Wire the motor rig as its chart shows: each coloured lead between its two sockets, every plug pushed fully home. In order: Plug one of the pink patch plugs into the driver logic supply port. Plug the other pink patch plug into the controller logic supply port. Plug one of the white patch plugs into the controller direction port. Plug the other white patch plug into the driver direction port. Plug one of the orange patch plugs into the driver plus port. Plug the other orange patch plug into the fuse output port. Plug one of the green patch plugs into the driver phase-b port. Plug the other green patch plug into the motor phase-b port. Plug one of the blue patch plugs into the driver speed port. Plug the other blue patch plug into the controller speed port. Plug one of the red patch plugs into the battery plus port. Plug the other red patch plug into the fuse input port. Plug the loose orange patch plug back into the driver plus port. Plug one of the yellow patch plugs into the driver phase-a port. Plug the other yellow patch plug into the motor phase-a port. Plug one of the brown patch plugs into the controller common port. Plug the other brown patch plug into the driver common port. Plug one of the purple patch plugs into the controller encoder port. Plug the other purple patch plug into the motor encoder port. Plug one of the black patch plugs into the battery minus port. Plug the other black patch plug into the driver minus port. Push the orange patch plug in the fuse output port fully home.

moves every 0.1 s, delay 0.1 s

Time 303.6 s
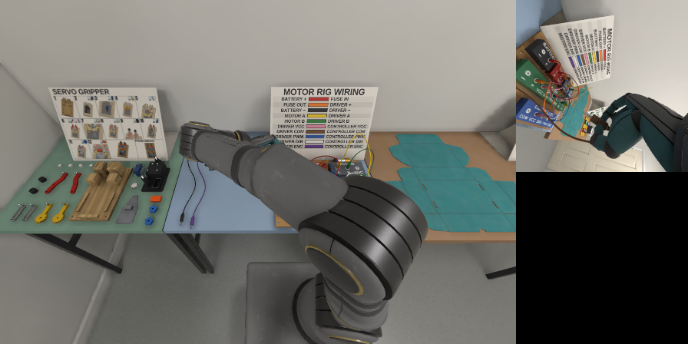C552 R518594333572563470548487587000t516532590i516551591m505538552e526544270 E500552

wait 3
R495497501
R488495502
R479491503500498500500
R472489504500495500500
R466487504500490500500
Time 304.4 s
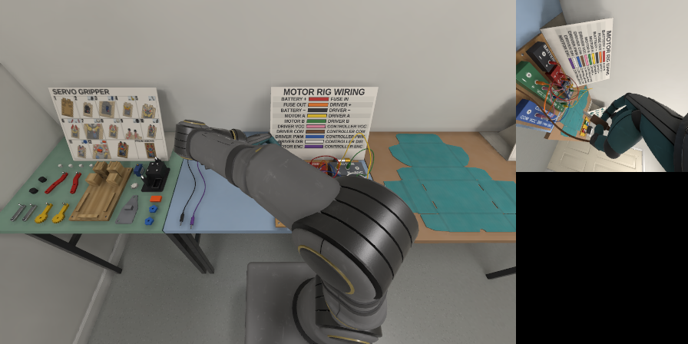C552 R514593334572563471547487587000t516532590i516551591m505538552e522545270 E500552

R461486504500485500500
R459485505500482500500
R458484505500480500500
R458484505500479500500
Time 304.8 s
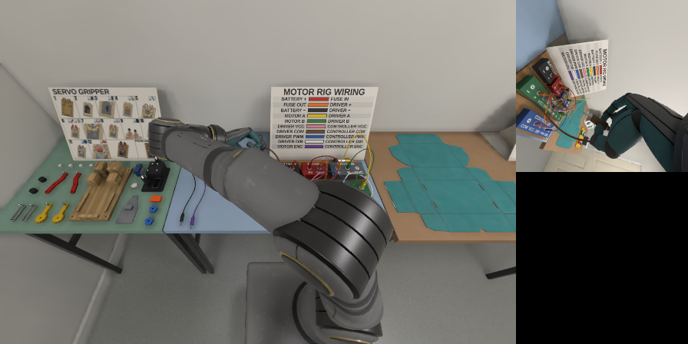C552 R502589336576563482533487593000t516532590i516551591m505538552e518547270 E500552

R458484505500479500500
R458484504500480500500
R460484504500482500500t501509495i501492496
R464486504500486500500
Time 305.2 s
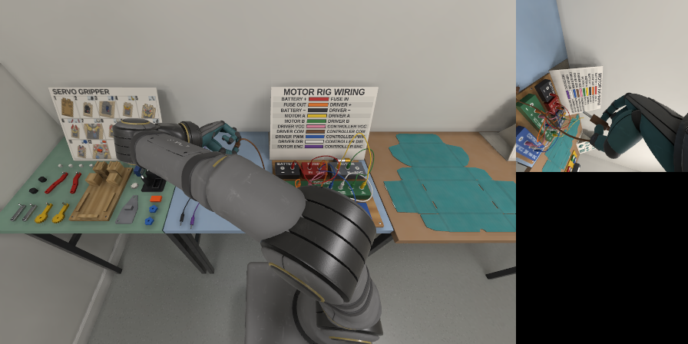C552 R490584337578562497515487598000t516532590i516551591m505538552e516547269 E500552

R469488504500491501500
R476491504t501508496i501493497
R482493503
R490496502500499500500
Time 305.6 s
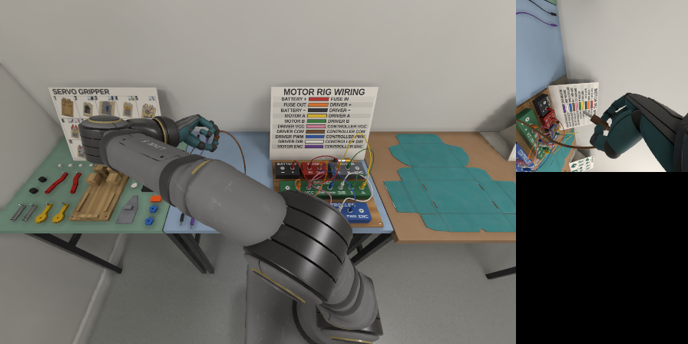C552 R478580339578563506502487599000t516532590i515551591m505538552e510550270 E500552

hold
R499499501
hold
hold
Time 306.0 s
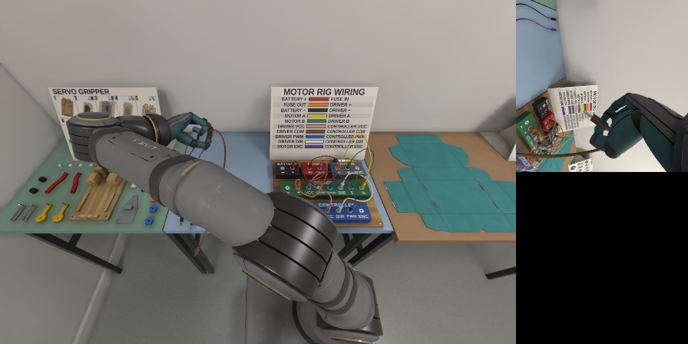C552 R476579339578563507502487599000t516532590i515551591m505538552e509551270 E500552

hold
hold
hold
hold
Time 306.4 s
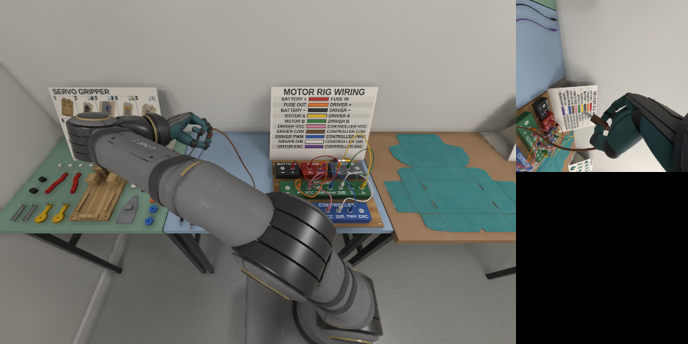C552 R476579339578563507502487599000t516532590i515551591m505538552e509551270 E500552

hold
hold
hold
hold
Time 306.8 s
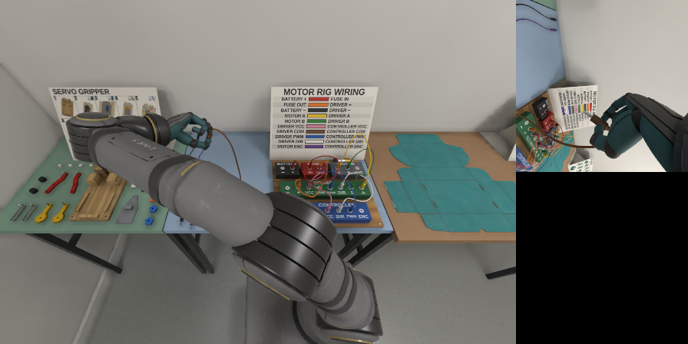C552 R476579339578563507502487599000t516532590i515551591m505538552e509551270 E500552

hold
hold
hold
hold
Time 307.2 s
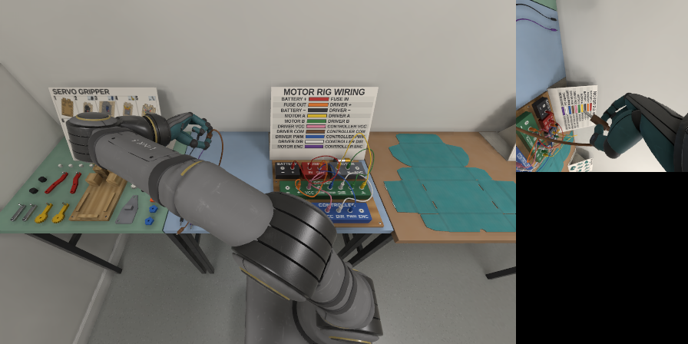C552 R476579339578563507502487599000t516532590i515551591m505538552e509551270 E500552

hold
hold
hold
hold
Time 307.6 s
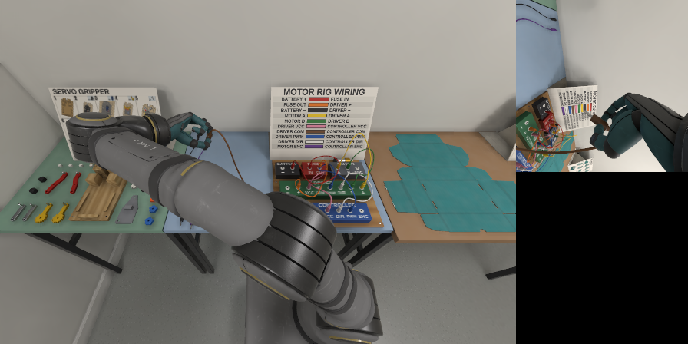C552 R476579339578563507502487599000t516532590i515551591m505538552e509551270 E500552

hold
hold
hold
hold
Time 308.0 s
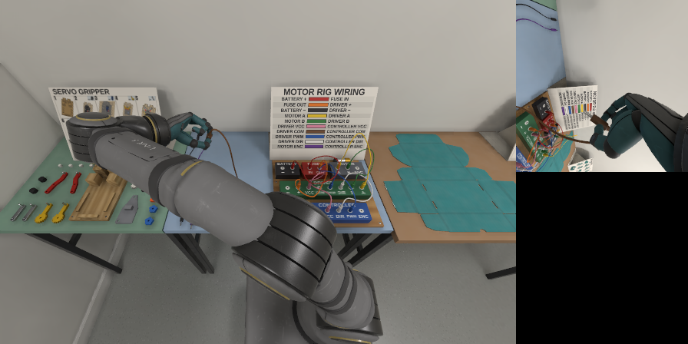C552 R476579339578563507502487599000t516532590i515551591m505538552e509551270 E500552

hold
hold
hold
hold
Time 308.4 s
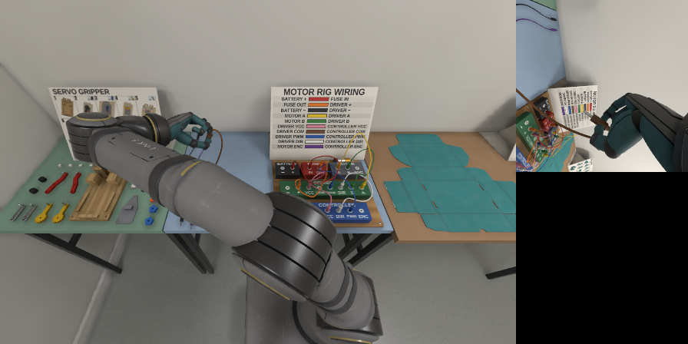C552 R476579339578563507502487599000t516532590i515551591m505538552e509551270 E500552

hold
hold
hold
hold
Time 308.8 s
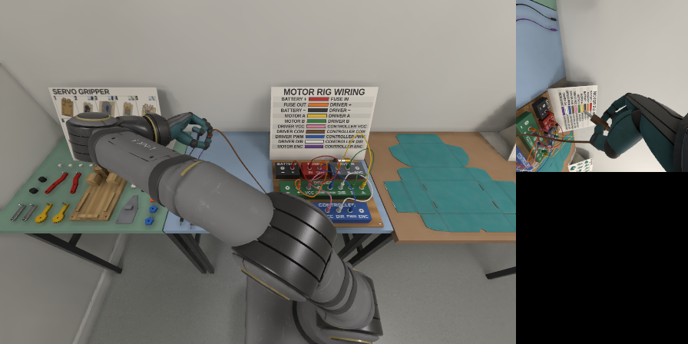C552 R476579339578563507502487599000t516532590i515551591m505538552e509551270 E500552

hold
hold
hold
hold
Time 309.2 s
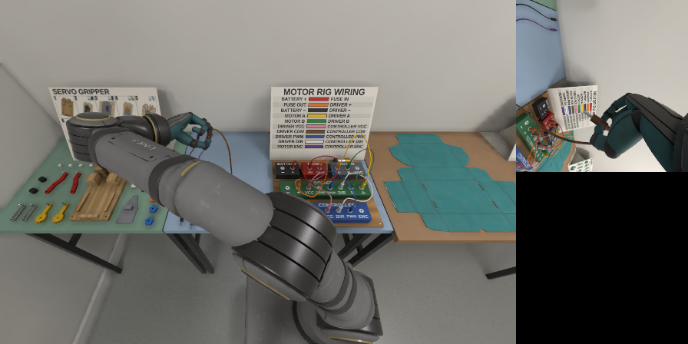C552 R476579339578563507502487599000t516532590i515551591m505538552e509551270 E500552

hold
hold
hold
hold
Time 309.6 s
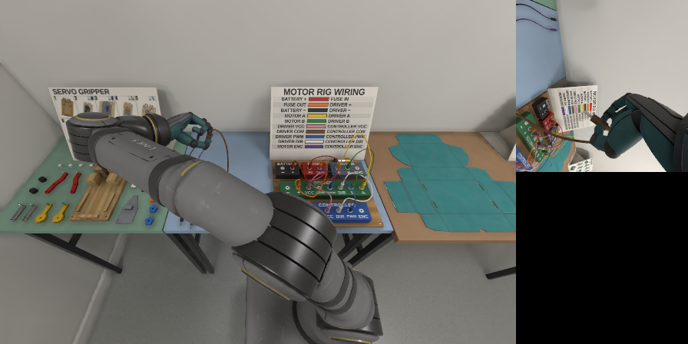C552 R476579339578563507502487599000t516532590i515551591m505538552e509551270 E500552

hold
hold
hold
hold
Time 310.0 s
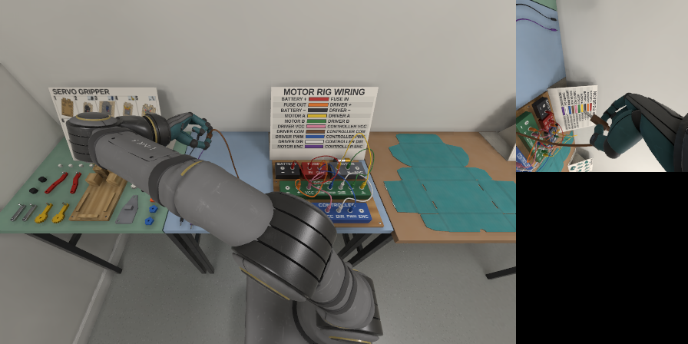C552 R476579339578563507502487599000t516532590i515551591m505538552e509551270 E500552

hold
hold
hold
hold
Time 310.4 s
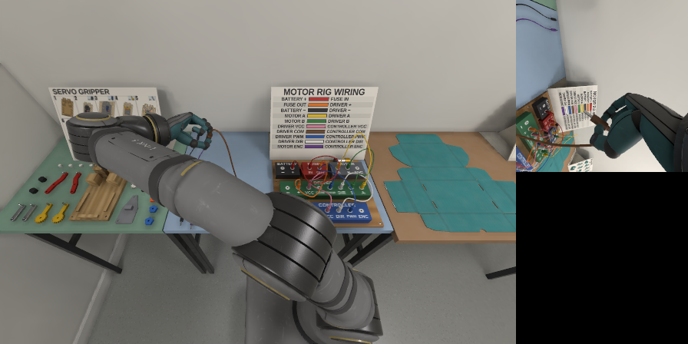C552 R476579339578563507502487599000t516532590i515551591m505538552e509551270 E500552

hold
hold
hold
hold
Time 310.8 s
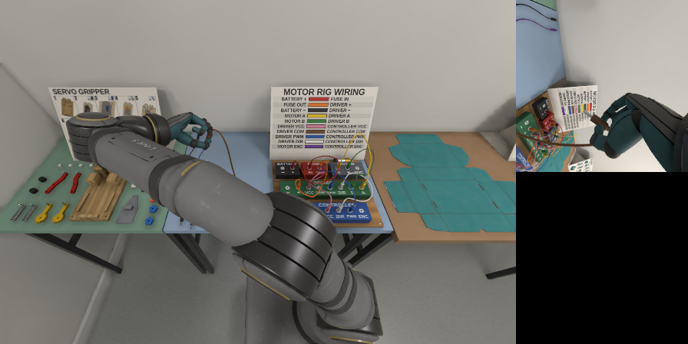C552 R476579339578563507502487599000t516532590i515551591m505538552e509551270 E500552

hold
hold
hold
hold
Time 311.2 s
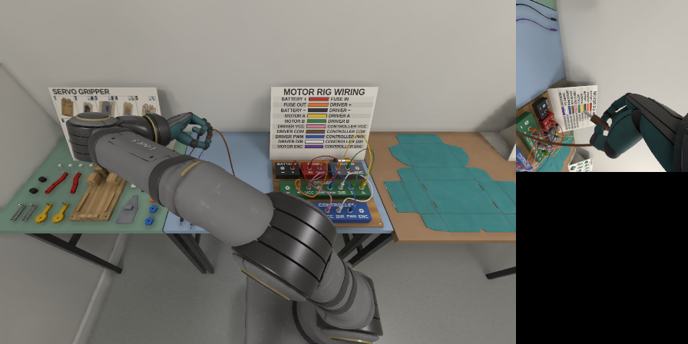C552 R476579339578563507502487599000t516532590i515551591m505538552e509551270 E500552

hold
hold
hold
hold
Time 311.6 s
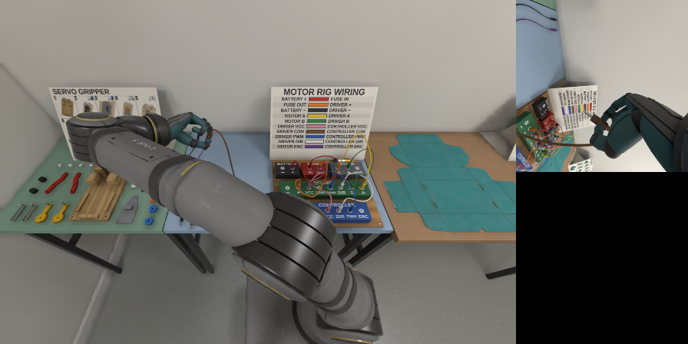C552 R476579339578563507502487599000t516532590i515551591m505538552e509551270 E500552

hold
R501498501
R502492501t500507496
R502485501
R503476501500499500500
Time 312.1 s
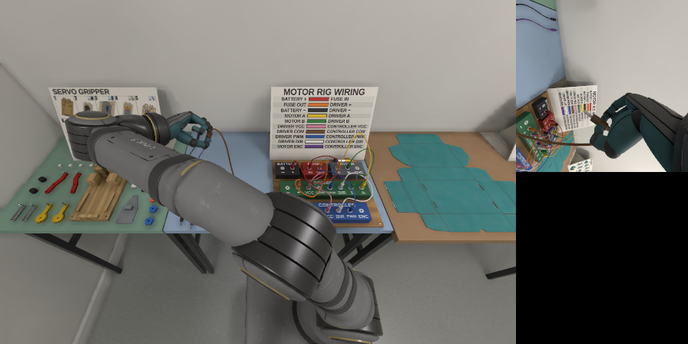C552 R476578339578563507502487599000t516532590i515551591m505538552e509551270 E500552

R503469503500497500500
R502466508500495500500
R502466515500493500500
R501473524500492500500
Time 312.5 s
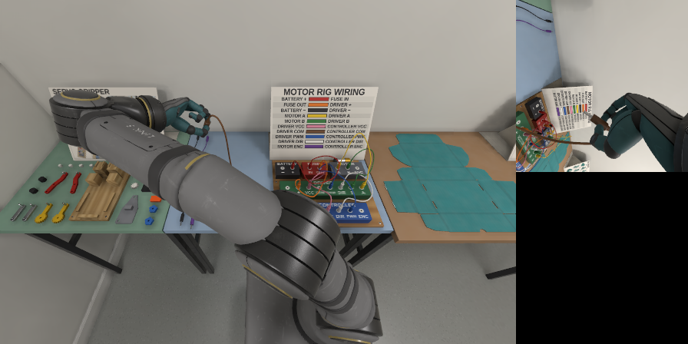C552 R477568341577563510497487599000t516532590i515551591m505538552e510551271 E500552

R500481532500491500500
R499490538500491500500
R498495541500491500500
R498497541500492500500t501509495i502491495
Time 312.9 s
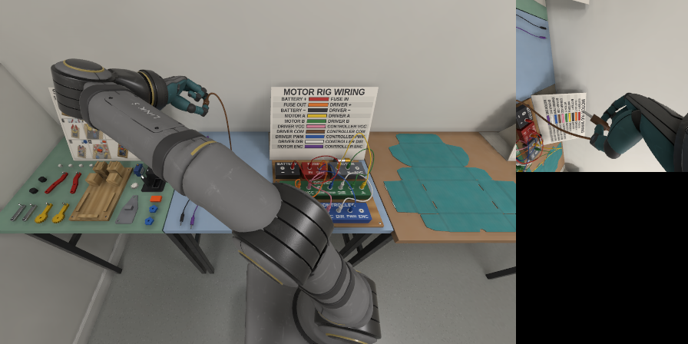C552 R476563351576563517488487599000t516532590i515551591m505538552e508552274 E500552

R498499541500493500500t501511494i502489494
R499500541501494500500t501513493i502488493
R499504541t501514492i503486492
R500512536t502516491i504485491
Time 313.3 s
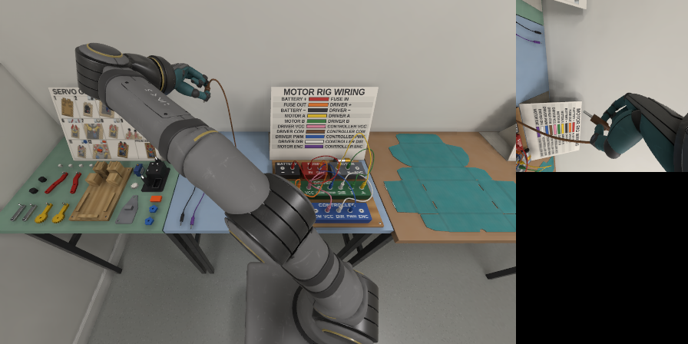C552 R475563364575563522482487598000t515533590i515551591m505538552e505556281 E500552

R501521529t502515491i503486491
R503530518t501511494i502490494
R506535509t500506497i501493497
R509537501
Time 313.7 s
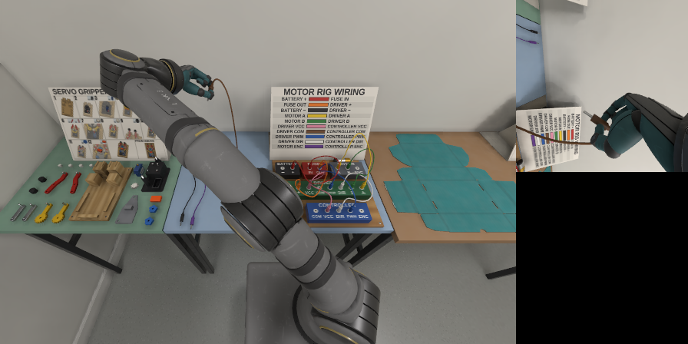C552 R475570371575562523481487597000t515533590i515551591m505538552e504559284 E500552

R513537495
R516536492t501509495i502491495
R519534491t501508496i502492496
R519531491i501493496
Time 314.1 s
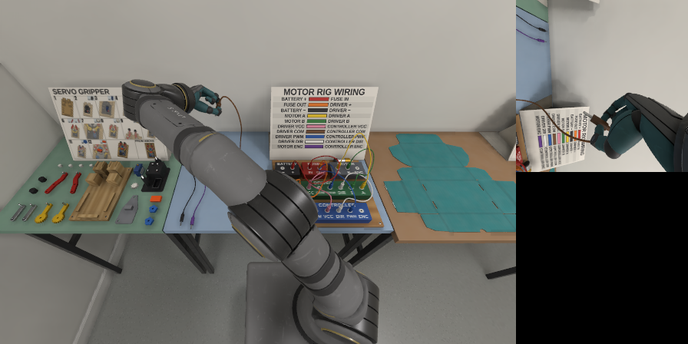C552 R479581370575562523481487597000t515532590i515551591m505538552e507555280 E500552

R518527492t501507497
R515521493
R511516494
R508509497
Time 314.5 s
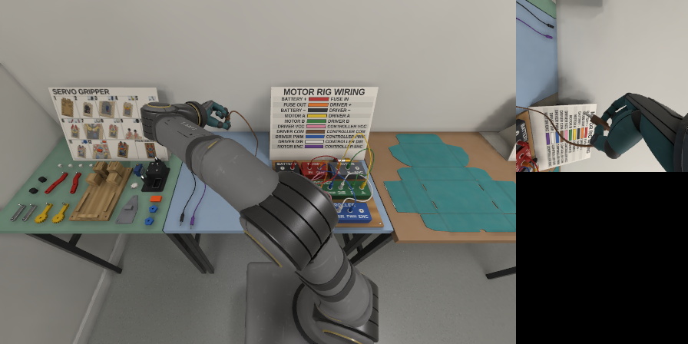C552 R484590367575562523481486597000t515532590i515551591m505538552e511551276 E500552

hold
hold
R501500500
R501500500
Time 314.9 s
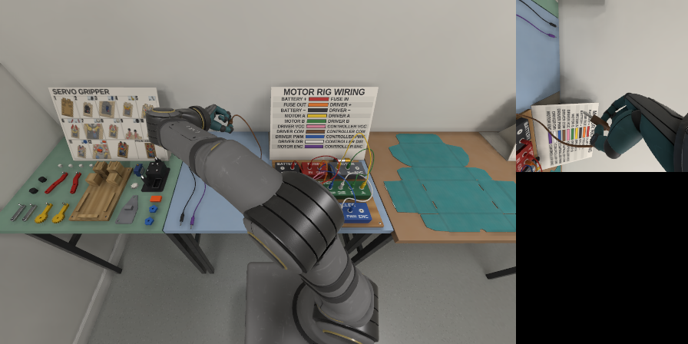C552 R485592367575562523481487597000t515532590i515551591m505538552e512551276 E500552

hold
hold
hold
hold
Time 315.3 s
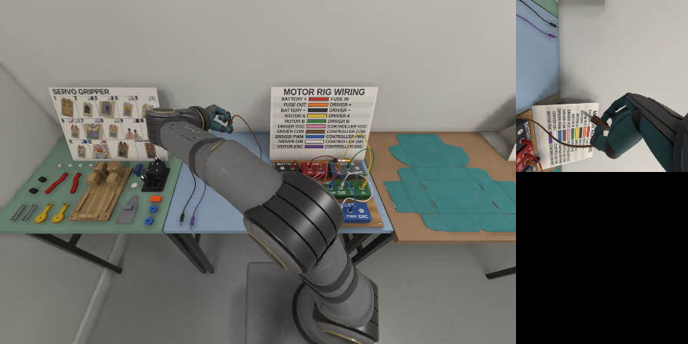C552 R485592367575562523481487597000t515532590i515551591m505538552e512551276 E500552

hold
hold
R511506496
R523513490
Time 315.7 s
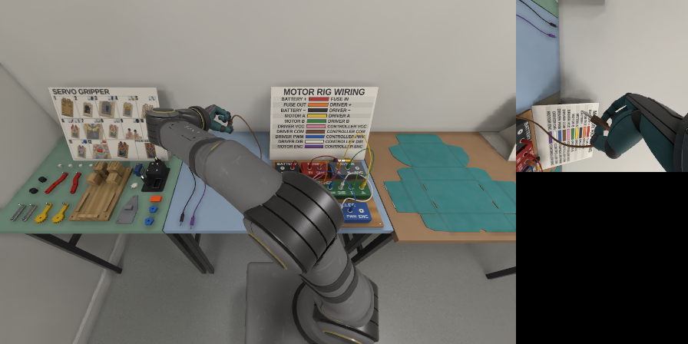C552 R485592367575562523481487597000t515532590i515551591m505538552e512551276 E500552

R539523482499501500500
R550530477499504499500
R559535473498510496500
R563538471497515494500t501510495i501491496
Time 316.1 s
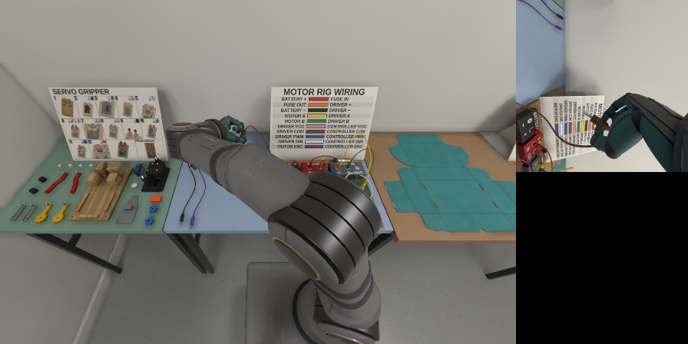C552 R498600360576562520484487598000t515532590i515551591m505538552e521546272 E500552

R566538470495521492500t502512494i502490495
R568538469495525490500t502513492i503488493e498501501
R569536469494528489500t502515491i503486492e491504504
R570534469494529488500t502516490i502485491
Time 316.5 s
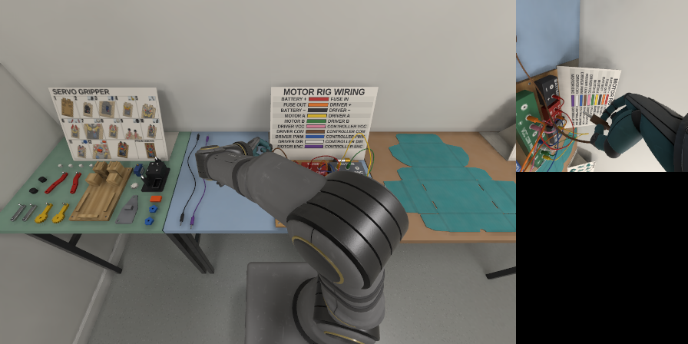C552 R519612350584555499506493600000t515533590i519551591m505538552e522546272 E500552

R571531470494529489500t503516490i500484490
R572531471495528489500
R571534472495526490500
R566539474496523491500
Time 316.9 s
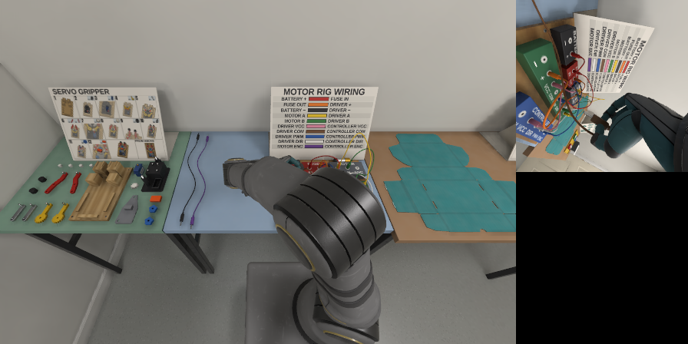C552 R541622340585544470535495594000t515533589i515551590m505538552e518548276 E500552

R552546479497517493500
R536550486498511496500
R520546492
R509537496
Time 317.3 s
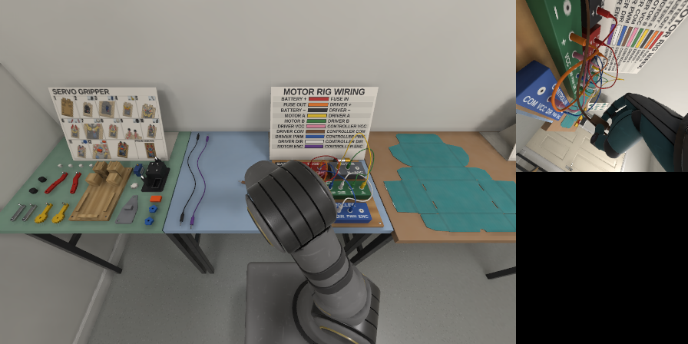C552 R554636334582537456549495587000t515533589i515551590m505538552e509555284 E500552

R504524498
hold
Rt502514492i503486492
Rt502510495i502490495
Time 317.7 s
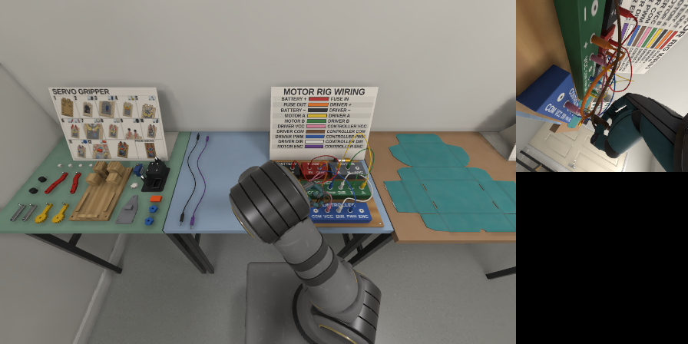C552 R555642333582537456549496587000t515533589i515551590m505538552e506558286 E500552

Rt501506497i501493497
hold
hold
R500508502499500498500t500508496
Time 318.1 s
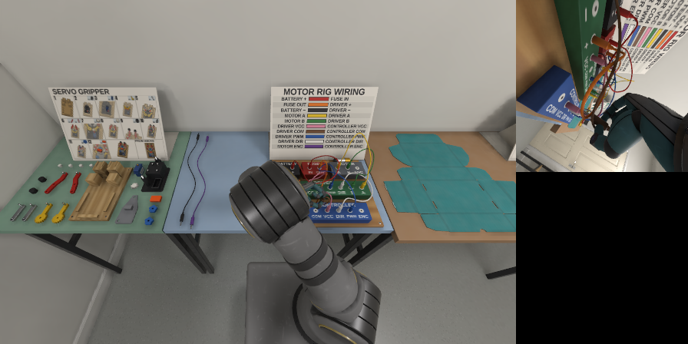C552 R555642333582537456549496587000t516532590i515551591m505538552e506558286 E500552

R499516502498500495500
R499524503497500493500
R499526502497500493500
R499522502497499495500
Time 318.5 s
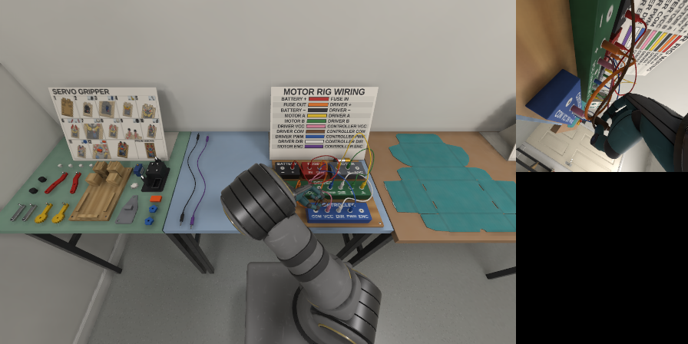C552 R555647334583532455549495587000t515532590i515551591m505538552e502562289 E500552

R500516501t501510495i502491496
Rt501512494i502489495
R501504500500500500500t501508496i501493497
hold
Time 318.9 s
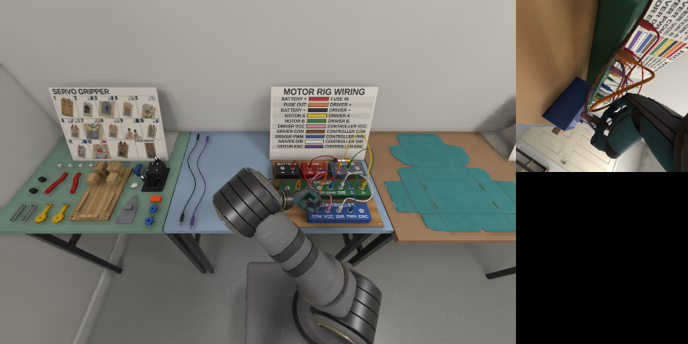C552 R555652334585528455548495588000t515533590i515551591m505538552e498569292 E500552

hold
hold
hold
R500500501
hold
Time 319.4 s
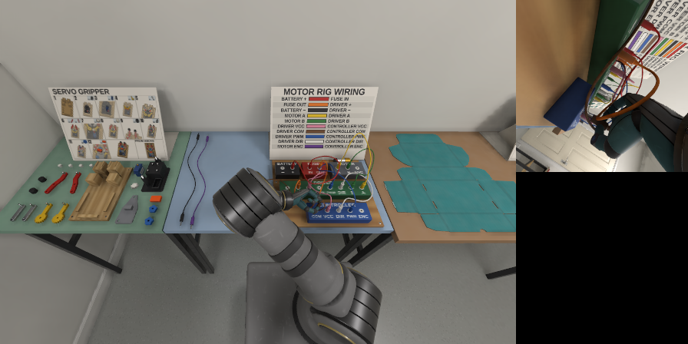C552 R554652334585529455548495587000t515532590i515551591m505538552e498569292 E500552

R500501502
R500503501
R500505501
R499506501
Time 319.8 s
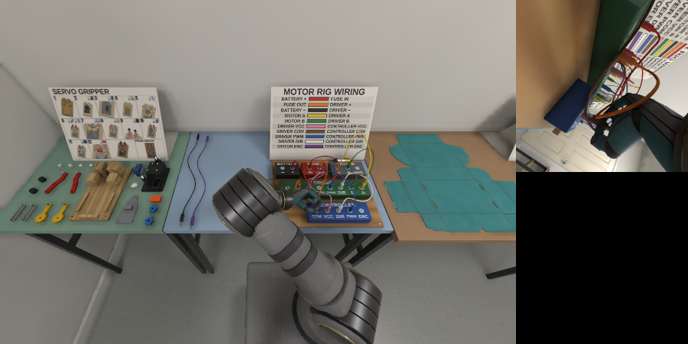C552 R554652334585528455548495587000t515532590i515551591m505538552e498570293 E500552

hold
hold
hold
hold
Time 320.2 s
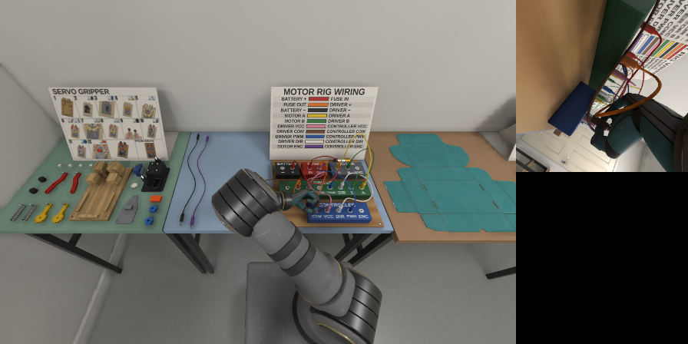C552 R554654335585529455548495587000t515532590i515551591m505538552e497571293 E500552

R501502501502500506500t501511494i502489494
R501504500505499512500t502512493i503488493
R501506500507499517500t502514492i503486492
R501508500508499519500t503515491i503485491
R500509500508499520500t503517489i500483489
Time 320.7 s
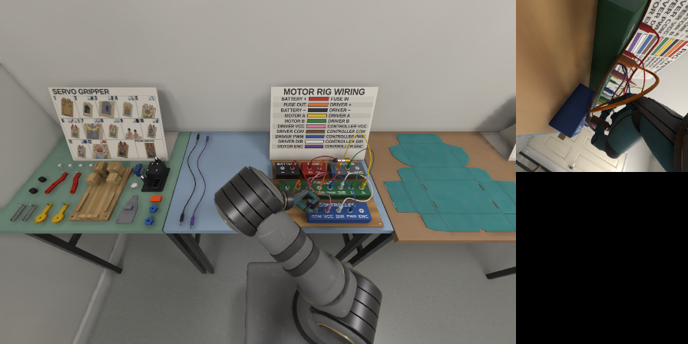C552 R554655335581540457548496588000t514533590i517551591m505538552e501566291 E500552

R500510500507499520500i503483490
R500512500505499515500
R500513501503499509500
hold
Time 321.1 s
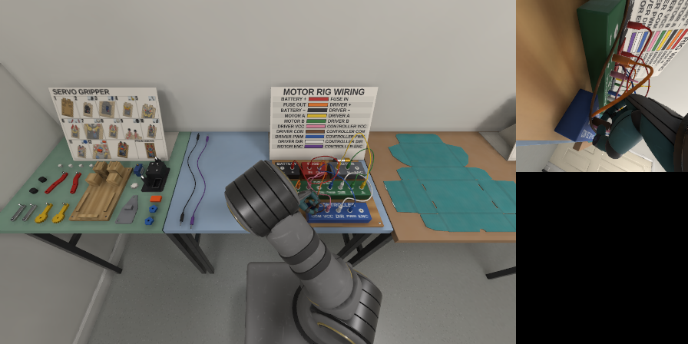C552 R554657335573556461548498588000t513534589i515551591m505538552e504561290 E500552

R499508501
hold
hold
hold
R499504501499497501500t507515491i504483490m500500501
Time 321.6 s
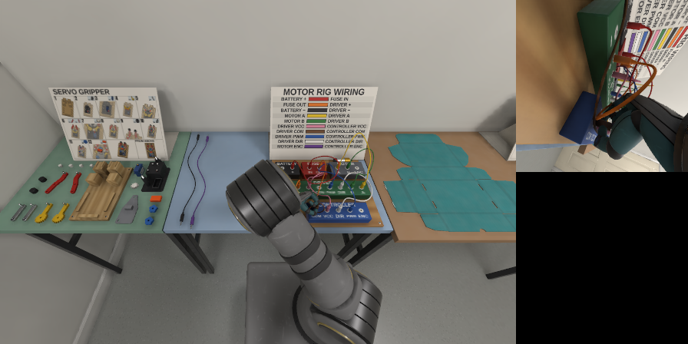C552 R552661334571559462549498587000t511534588i515551591m505538552e502564289 E500552

R499503501499495501500t505509495i502489493m500499502
R499501501499493501500t504496500i500499498m500497504
R499500501499494500500t503487502i499507500m500500506
R500500501499497500500t503485503i499509501m500500509
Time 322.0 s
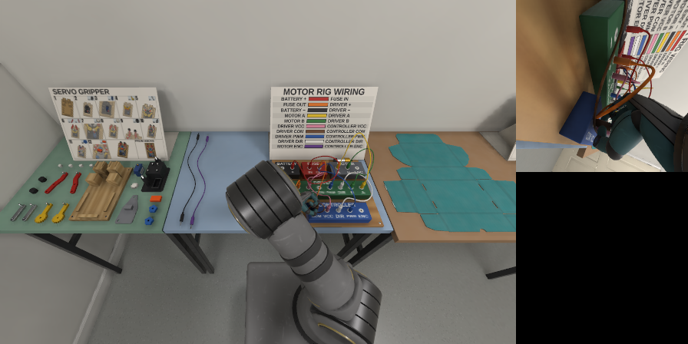C552 R553659335573560466543498590002t513530589i515553590m505536555e504561289 E500552

R501499500499501500500t501486503i499509501m500501508
R502499500500505500500t500494500i499504500m500500507
R501498500500506500500i500501500
R498494502500505500500t500501499m499501504
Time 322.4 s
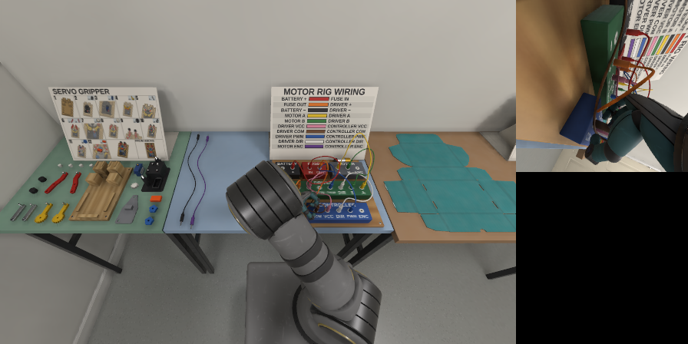C552 R553659335572559464545499589018t514518591i514560591m506536562e505561289 E500552

R493486505
R488472508
R482458510501501501500m500500499
R476447513504501506500
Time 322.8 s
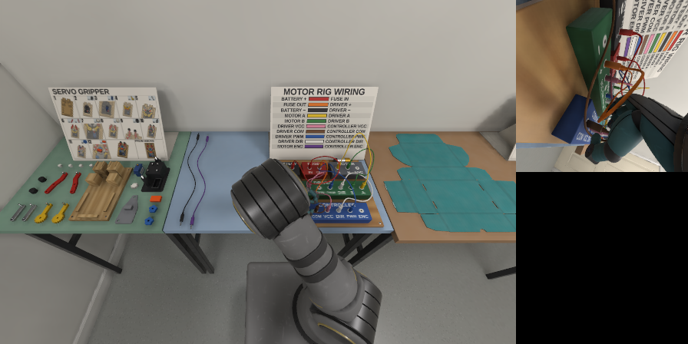C552 R550652337571560463547499588017t514519590i514560591m505537565e508557286 E500552

R470443515509502513500m500500498
R464451518514503522500
R460463519518504528500
R458476520521504532500
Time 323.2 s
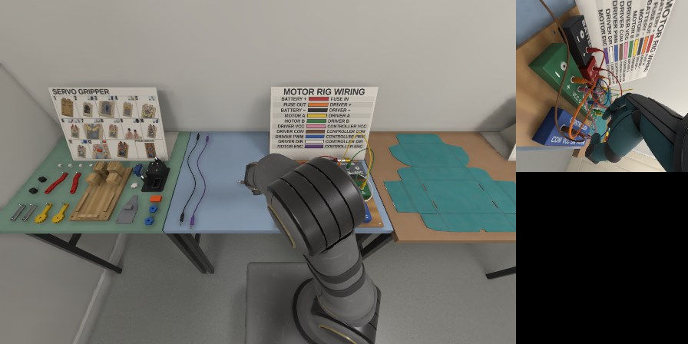C552 R539637342557576470550497587017t514519590i514560591m505537563e521547278 E500552

R458484520523505534500
R459491520523505535500
R459496519523505535500
R459500519523504535500
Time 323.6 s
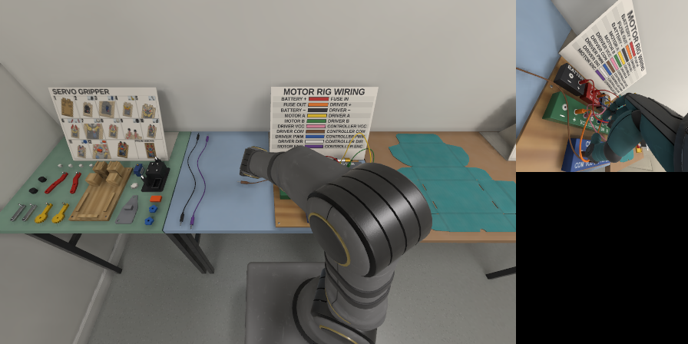C552 R526634348529595486555495583017t514519590i514560591m505537563e528544274 E500552

R458503519523504535500
R458506520524504536500
R456510520524504535500
R456512520522504533500
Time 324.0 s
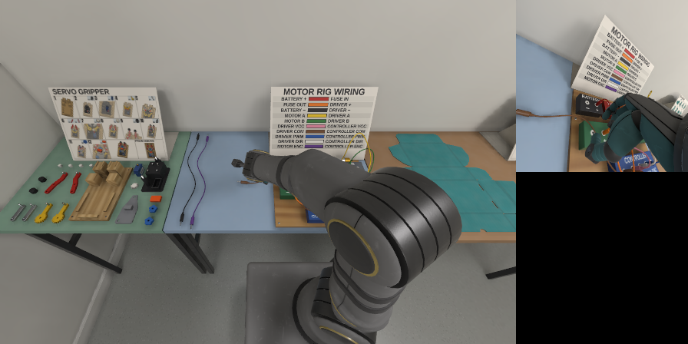C552 R510635356488598514561496579017t514519590i514560591m505537563e532543272 E500552

R458513518518503529500
R466512514513502522500e472507505
R476509510509501515500
R487505506
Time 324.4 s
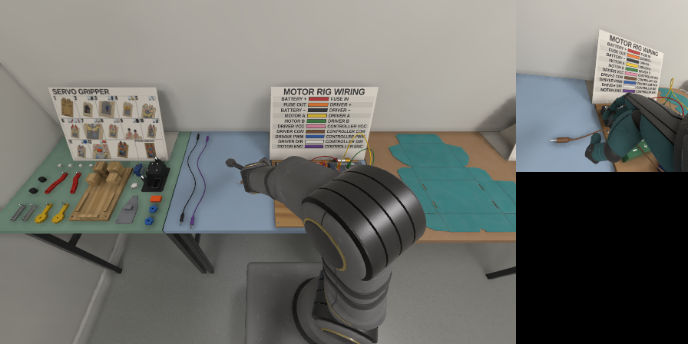C552 R498638361465589530564499577017t514519590i514560591m505537563e527545273 E500552

R494502503
hold
hold
hold
